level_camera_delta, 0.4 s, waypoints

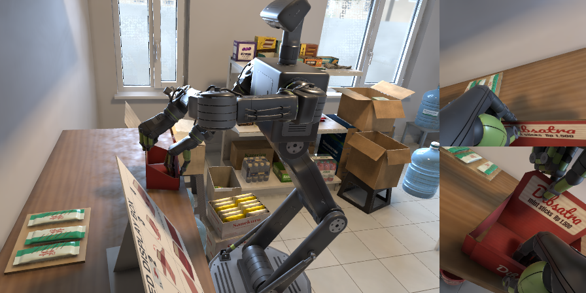R -115 576 1004, -4 99 -13, -98 -6 -17, 10, tips 15 36 124, 20 61 125, 4 62 124, -12 62 120, -27 63 109. L -218 465 969, -22 97 12, 80 11 59, 0, tips 12 -43 123, 17 -52 126, 6 -45 63, -10 -43 56, -22 -42 51. Base. Camera 597, 3 42 91, 100 -7 0

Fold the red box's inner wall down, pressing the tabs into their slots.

R497505499503500484517t500491500i500507499m500508500r500504501l500506500 L500505500500500500500t512465480i506529485m500500500r500500500l501501501 B500500500
